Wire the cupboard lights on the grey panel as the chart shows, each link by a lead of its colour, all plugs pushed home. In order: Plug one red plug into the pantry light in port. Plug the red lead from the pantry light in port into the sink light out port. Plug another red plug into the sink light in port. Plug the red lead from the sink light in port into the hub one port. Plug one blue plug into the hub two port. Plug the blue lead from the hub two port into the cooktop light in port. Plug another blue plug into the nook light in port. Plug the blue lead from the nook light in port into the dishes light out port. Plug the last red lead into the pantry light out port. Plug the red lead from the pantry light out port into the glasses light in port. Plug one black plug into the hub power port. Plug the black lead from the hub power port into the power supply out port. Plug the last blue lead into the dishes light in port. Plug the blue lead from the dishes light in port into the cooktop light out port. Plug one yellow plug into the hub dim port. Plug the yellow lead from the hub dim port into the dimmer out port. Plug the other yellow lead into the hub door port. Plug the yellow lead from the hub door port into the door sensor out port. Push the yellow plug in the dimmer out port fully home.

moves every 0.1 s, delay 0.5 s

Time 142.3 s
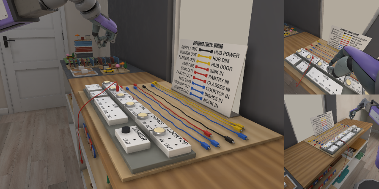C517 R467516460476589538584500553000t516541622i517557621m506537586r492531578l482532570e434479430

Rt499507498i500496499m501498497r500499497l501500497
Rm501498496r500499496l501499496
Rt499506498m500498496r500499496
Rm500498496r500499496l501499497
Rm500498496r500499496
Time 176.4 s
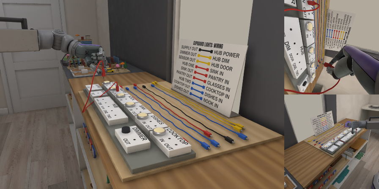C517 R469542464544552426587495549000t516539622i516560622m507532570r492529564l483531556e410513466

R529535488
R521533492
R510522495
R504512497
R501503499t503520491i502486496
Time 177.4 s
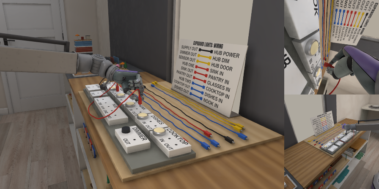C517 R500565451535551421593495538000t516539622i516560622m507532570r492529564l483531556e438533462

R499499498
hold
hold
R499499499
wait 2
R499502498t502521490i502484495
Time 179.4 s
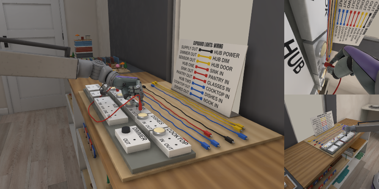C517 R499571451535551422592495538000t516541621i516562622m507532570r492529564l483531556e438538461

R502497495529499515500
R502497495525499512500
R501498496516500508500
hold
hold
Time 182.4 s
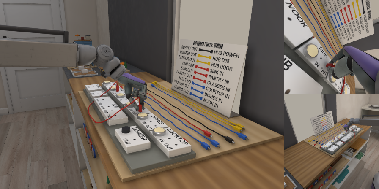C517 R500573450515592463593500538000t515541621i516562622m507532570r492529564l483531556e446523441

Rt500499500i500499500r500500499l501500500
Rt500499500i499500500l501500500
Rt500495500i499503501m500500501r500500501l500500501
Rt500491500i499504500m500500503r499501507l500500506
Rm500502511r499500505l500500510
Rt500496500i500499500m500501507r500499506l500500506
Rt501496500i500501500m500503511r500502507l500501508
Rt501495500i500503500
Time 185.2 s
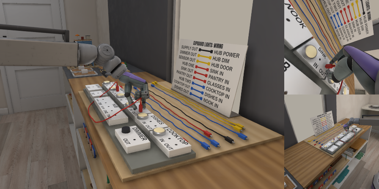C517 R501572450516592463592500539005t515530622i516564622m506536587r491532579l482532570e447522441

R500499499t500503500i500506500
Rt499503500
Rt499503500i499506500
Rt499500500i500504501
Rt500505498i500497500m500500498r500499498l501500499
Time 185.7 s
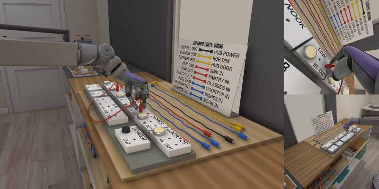C517 R501572450516592463592500539000t516536622i516565622m506536587r491532579l482532570e447522441

Rt501511496i501490499m500498496r500499496l501499497
Rt502515493i502484497m500498496l502499496
Rt502514494m500498496r500499496l502499496
Rt501513494i501492498m500498496r500499496l502499496
R499498499t502517492i501488497m500498496r500499496l501499496
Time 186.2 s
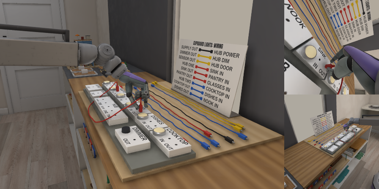C517 R501572450516592463592500539001t515537622i515572623m506536587r491532579l482532570e447522441

R498497499t502518491i502487496m500498496r500499496l501499496
R498498498i502486496m500498496r500499496l501500497
R497500498t502518492m500499496r500499496l500500497
R497502498m501499496r500499496
R498504498m501499496r500499496l500500498
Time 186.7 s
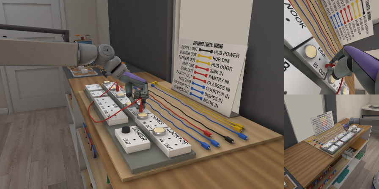C517 R500572450516592463592500539000t516541620i516563622m506535583r491530573l484530563e447522441

R499505498m500499496r500500496
R499506498m500499496r500500496l500501499
R499506498
Rm500499496r500500496l500501500
hold
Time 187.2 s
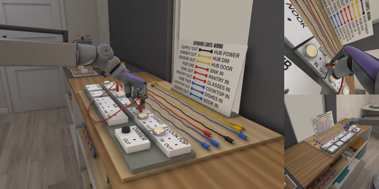C517 R500573450516591463592499539000t516543620i516564622m507534580r492529568l483530558e446522441

R500504499i503483496m500499496
Rm501499496
Rt502512495i502487497m500499497r500500499
R500503498t501504499i500496499m500500501l500500501
R500501498t500499500i499500500m500501503r500500501l500499500
R500500498r499500500l501500500
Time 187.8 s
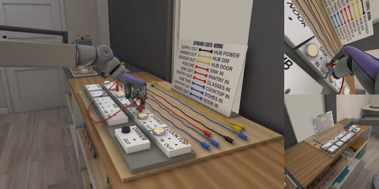C517 R500573450516591463592499539000t515544620i516565622m506534576r492529564l483531556e446523441

R500499499r500500499l501500500
Rr500500499
hold
Rt500502499
Ri500498499
Ri501498499
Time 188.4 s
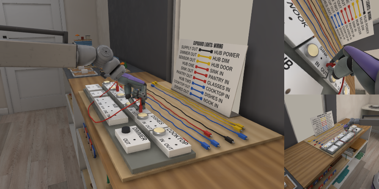C517 R500574450516592463592500539000t515542620i515567623m507534576r492528565l483531556e446523441

Rt500501500i501500499
R499498499t500498500i500503500
Ri500503500
Rt500498499
Rt500494501i499503501m499500502r500500503l500500502
Rt500489502i499504501m500501503r500501506l500500508
Rt500488502m500500507l500500506
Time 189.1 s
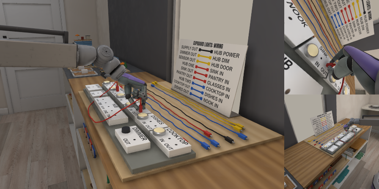C517 R500574450516592463592500539000t515542620i516567622m507534576r492528565l483531556e446523441

Rt500491501m500501506l499501509
Rm500501505r499502505l499501505
Ri500499500m500501503r499502505l500501505
Ri500498500m499502504r500501503
Rt500499500i500497500m499502504r500501503l500501502
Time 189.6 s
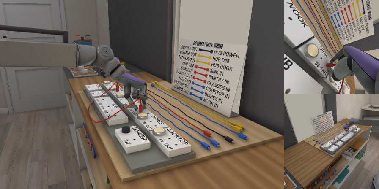C517 R500573450516592463592500539005t515533621i515572623m507535578r492529569l483531561e446523441

Rl500501502
R500498499m500501503l500501502
R499493501i500499500r500500501
R498485504
R496470507m500500499
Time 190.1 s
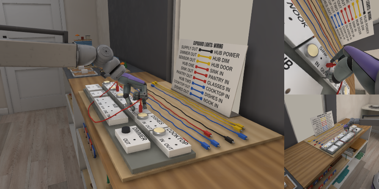C517 R499573450516591463592500539012t515526622i515572623m506536586r491531576l482532568e446523441

R496457507l500500501
R497454504
R499458501
R499472500l501500501
R499483499
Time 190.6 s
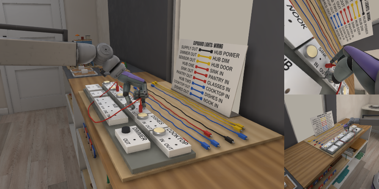C517 R499570451516592463592500539012t515526622i515570623m506537589r491532578l482533570e445518442

hold
R500497499
hold
hold
hold
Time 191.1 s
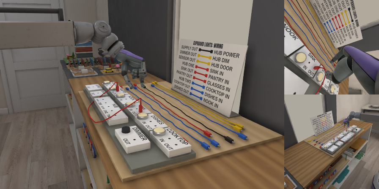C517 R498551453516592463592500539012t515526622i515569623m506537587r491532578l482532570e445504444

B502502500
B508508500
B517516500
B526525500
B534533500
B541539500
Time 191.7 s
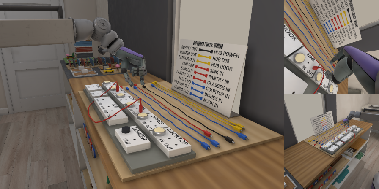C517 R498550453516592463592500539012t515526622i515569623m506537587r491532578l482532571e445503444

B545543500
B548547500
B549548500
B548547501
B547545501
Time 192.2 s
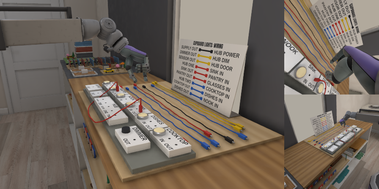C517 R503550472516592463592500539012t515526622i515569623m506537587r491532578l482532571e450503463

B542540500
B536534500
B527526500
B518517500
B509508500
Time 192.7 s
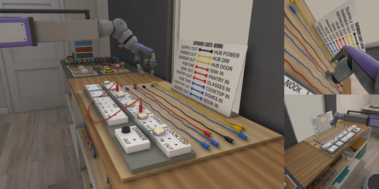C517 R511550506516591463592500539012t515526622i515569623m506537587r491532578l482532571e457503496

hold
hold
hold
hold
R500494497500501500500t501498500i500502500
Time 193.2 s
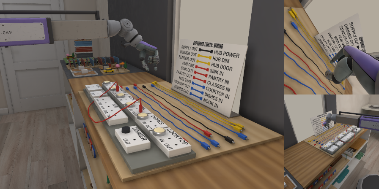C517 R515550523516591463592500539012t515526622i515569623m506537587r491532579l482532571e462503512

R501489491500503499500t501496500i500504500
R505490474501509498500t500497500i500503500
R509495456502515497500
R511498443502520496500
R512498438502522495500
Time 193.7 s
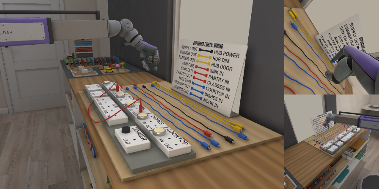C517 R515550522516591463592500538013t515525622i515570623m506537587r491532579l482532571e462503513

R512499436501523494500
R513499436500523494500
R513499435500524494500
R513500436499524495500
R513503436499524495500
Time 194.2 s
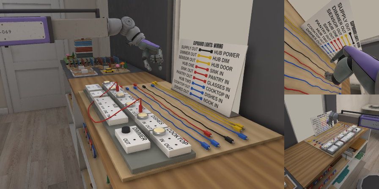C517 R519547501511592462599494513017t515523622i515572623m506537587r491532579l482532571e465502500

R513506438498523494500
R513510437498523494500
R512513439497523495500
R512517439497523495500
R512520441497522496500
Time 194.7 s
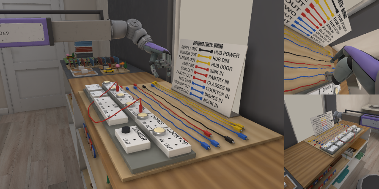C517 R525548469503592460595485473017t515523622i515572623m506537587r491532579l482532571e473505484

R512523442497521496500
R512525443496520496500
R511528446496520496500
R510530450496519497500
R508530460497515498500
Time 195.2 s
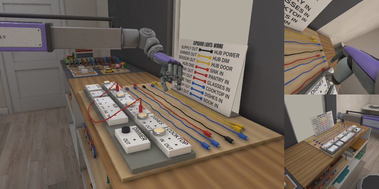C517 R531555439495590457576476440017t515523622i515572623m506537587r491532579l482532571e486514468

R506528471498510498500
R503521483498506499500
R500512494
R499504499
hold
